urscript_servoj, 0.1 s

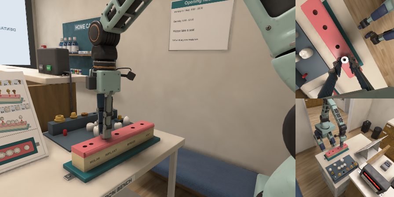R joints 13 25 3 100 -1 55 -77, 512 -89 103, 0 1 -100, -92 40 0, 25. Torso joints 347. Camera 130 314 315, 49 -85 -20, -86 -50 4
servoj([0.2320, 0.4339, 0.0531, 1.7416, -0.0141, 0.9652, -1.3404])
rq_move(209)
set_torso([0.347])

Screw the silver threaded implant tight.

servoj([0.1531, 0.4356, -0.0500, 1.7386, 0.0304, 0.9689, -0.8830])
rq_move(255)
